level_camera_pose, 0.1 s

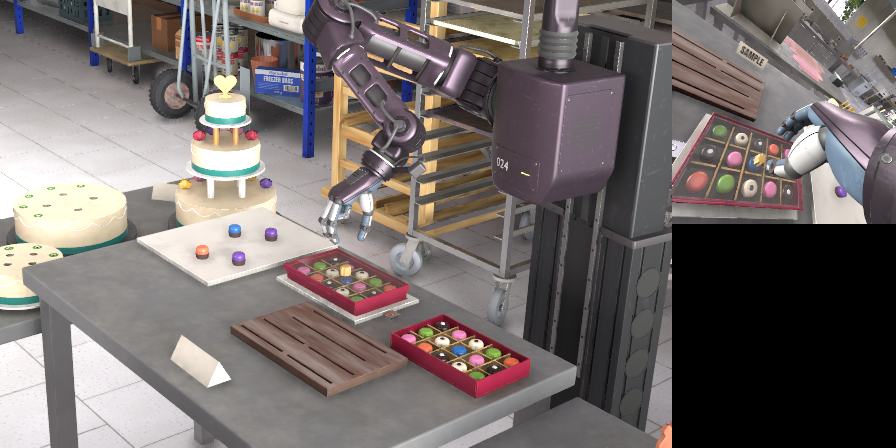R 42 723 1763, -3 100 -7, -94 -5 -35, 36, tips 12 15 105, 20 63 105, 6 64 105, -9 34 56, -18 33 50. Base. Camera 828, 1 37 93, 100 -3 0
R510681691497600493406495465036t500500500i500500500m500500500r500500500l500500500 B500500500

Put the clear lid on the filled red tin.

R510675691497600493406495465036t500499500
